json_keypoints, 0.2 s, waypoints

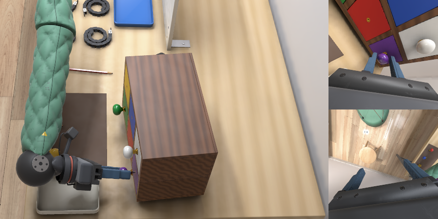R 541 47 399, 0 0 -100, 0 100 0, 110. L 983 462 73, 45 84 -31, 67 -8 74, 36. Camera 1497 42 1222, -42 43 -80, 61 79 10
{"right": {"points": [541.3, 47.7, 519.3, 541.2, -17.6, 399.5, 541.1, 112.4, 399.2]}, "left": {"points": [929.4, 361.5, 110.6, 1002.0, 459.6, 93.6, 964.2, 464.3, 52.3]}}

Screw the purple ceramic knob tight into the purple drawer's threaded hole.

{"right": {"points": [541.3, 47.6, 519.6, 541.2, -17.5, 399.7, 541.2, 112.5, 399.6]}, "left": {"points": [929.2, 360.6, 109.8, 991.6, 466.3, 99.0, 975.1, 455.7, 46.4]}}
